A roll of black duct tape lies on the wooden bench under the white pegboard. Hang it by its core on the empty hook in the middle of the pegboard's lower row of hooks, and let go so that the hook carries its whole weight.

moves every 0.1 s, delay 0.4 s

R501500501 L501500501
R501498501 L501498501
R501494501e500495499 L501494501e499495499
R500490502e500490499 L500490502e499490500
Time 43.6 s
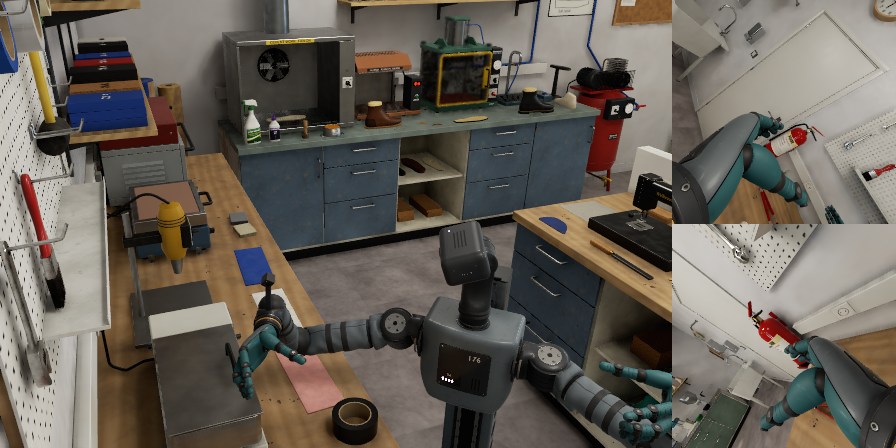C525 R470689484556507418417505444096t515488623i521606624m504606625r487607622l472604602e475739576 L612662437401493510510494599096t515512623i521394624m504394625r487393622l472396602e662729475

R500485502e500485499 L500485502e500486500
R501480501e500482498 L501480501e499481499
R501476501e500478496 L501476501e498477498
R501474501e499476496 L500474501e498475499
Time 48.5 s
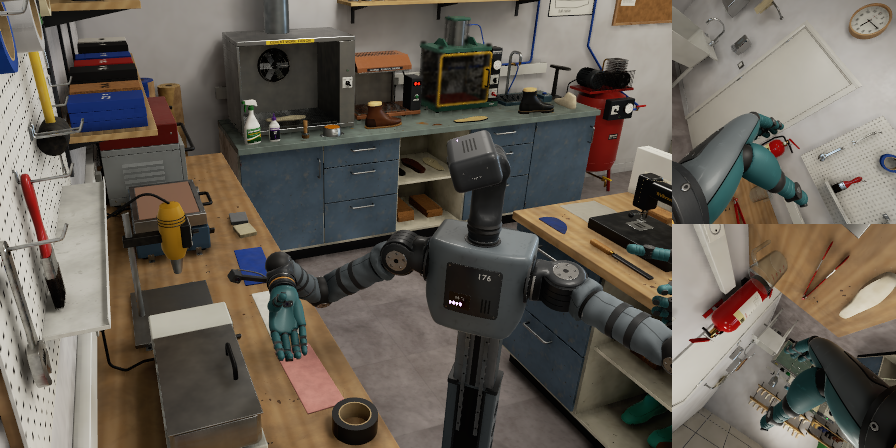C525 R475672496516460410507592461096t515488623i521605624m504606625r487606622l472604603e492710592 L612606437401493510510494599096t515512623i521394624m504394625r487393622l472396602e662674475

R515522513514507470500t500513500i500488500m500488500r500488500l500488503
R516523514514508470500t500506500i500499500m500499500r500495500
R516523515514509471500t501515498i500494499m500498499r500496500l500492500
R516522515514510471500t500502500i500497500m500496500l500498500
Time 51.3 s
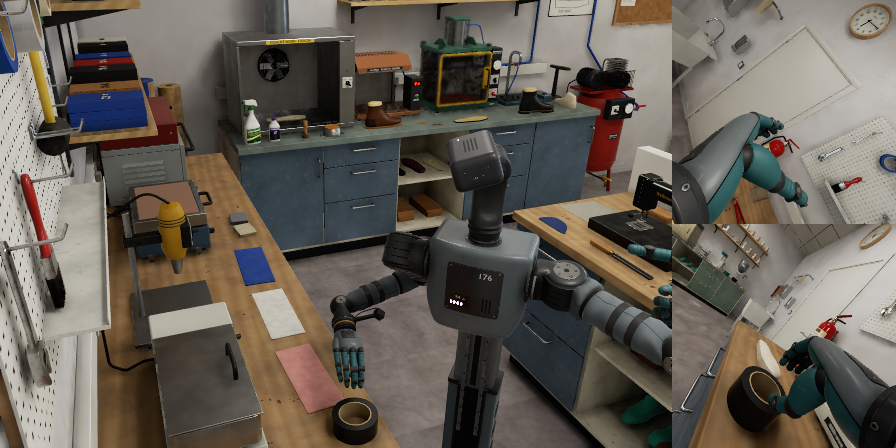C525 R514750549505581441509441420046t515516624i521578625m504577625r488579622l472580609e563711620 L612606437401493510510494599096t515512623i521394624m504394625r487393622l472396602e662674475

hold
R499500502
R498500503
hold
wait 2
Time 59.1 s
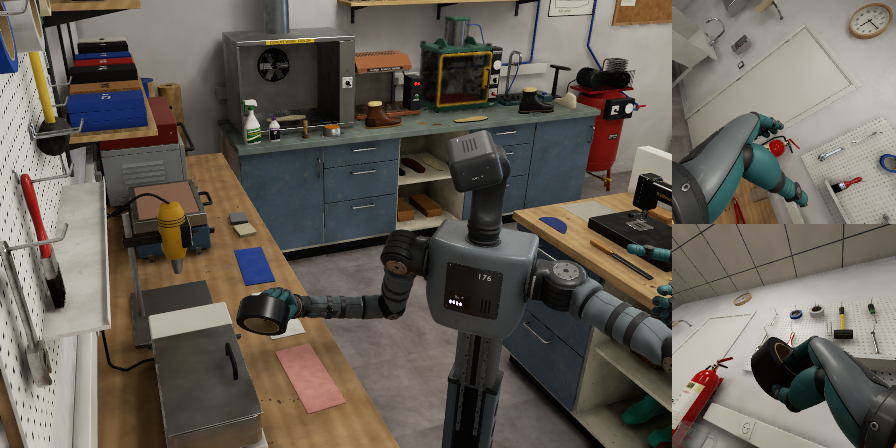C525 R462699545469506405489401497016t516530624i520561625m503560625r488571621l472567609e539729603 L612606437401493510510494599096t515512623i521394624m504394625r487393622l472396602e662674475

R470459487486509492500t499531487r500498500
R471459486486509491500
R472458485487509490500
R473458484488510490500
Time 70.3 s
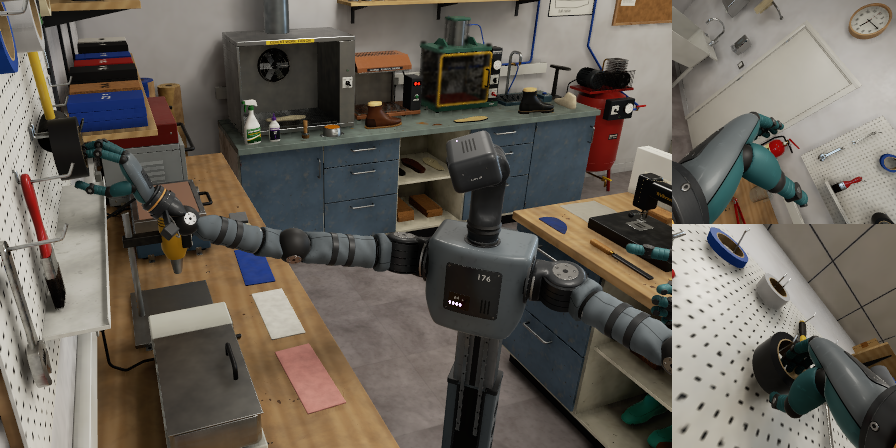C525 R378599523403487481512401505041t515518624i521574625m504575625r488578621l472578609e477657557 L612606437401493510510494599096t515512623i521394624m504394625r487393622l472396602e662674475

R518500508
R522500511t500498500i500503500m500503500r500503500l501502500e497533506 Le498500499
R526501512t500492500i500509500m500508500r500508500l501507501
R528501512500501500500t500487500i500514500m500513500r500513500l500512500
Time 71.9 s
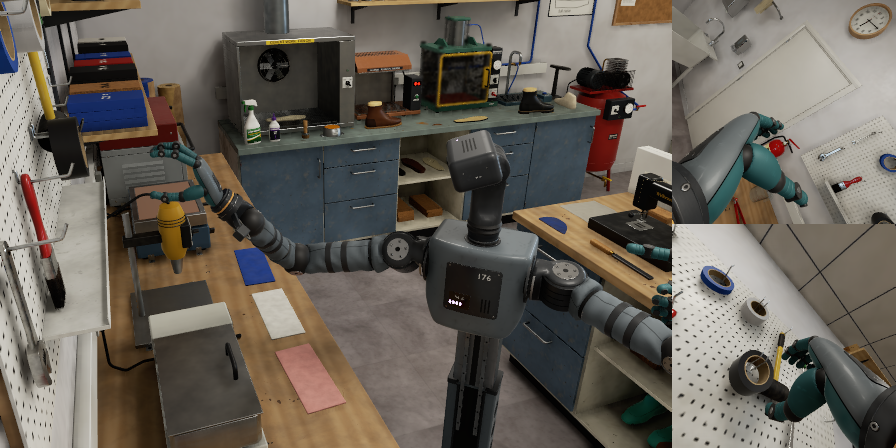C525 R412605534403487481512401505072t515503624i521591625m504591625r488591622l472590608e477682586 L612606437401493510510494599096t515512623i521394624m504394625r487393622l472396602e662674475

hold
hold
R501500501
hold
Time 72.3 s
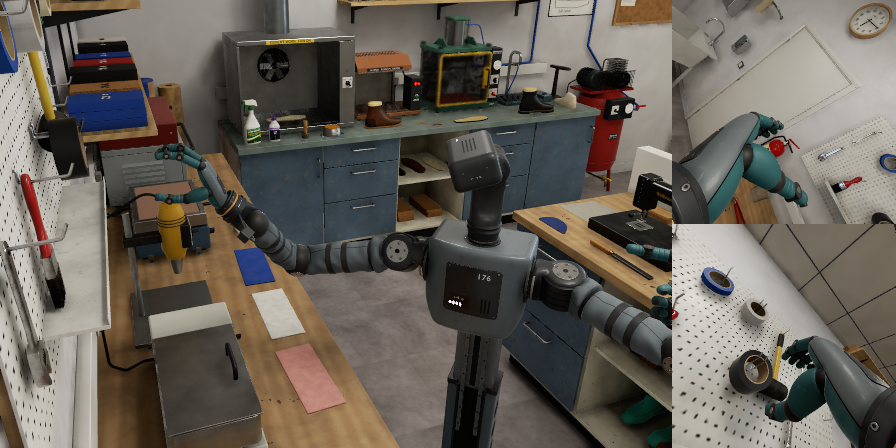C525 R413606534403487481512401505072t515503624i521591625m504591625r488591622l472590608e477683587 L612606437401493510510494599096t515512623i521394624m504394625r487393622l472396602e662674475

R501500501
hold
hold
hold
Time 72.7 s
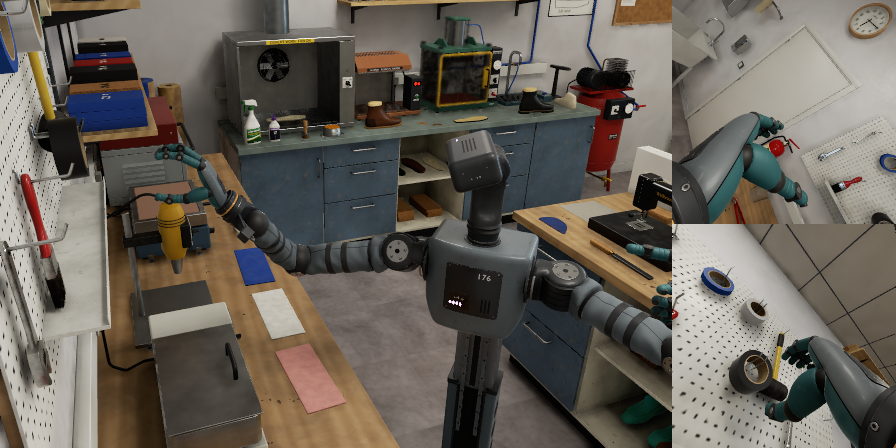C525 R413606534403487481512401505072t515503624i521591625m504591625r488591622l472590608e477683587 L612606437401493510510494599096t515512623i521394624m504394625r487393622l472396602e662674475

hold
hold
hold
hold
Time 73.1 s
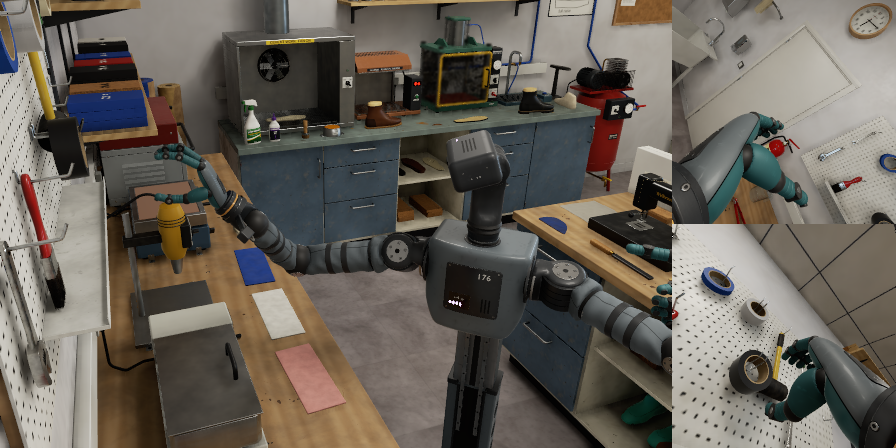C525 R413606534403487481512401505072t515503624i521591625m504591625r488591622l472590608e477683587 L612606437401493510510494599096t515512623i521394624m504394625r487393622l472396602e662674475

done
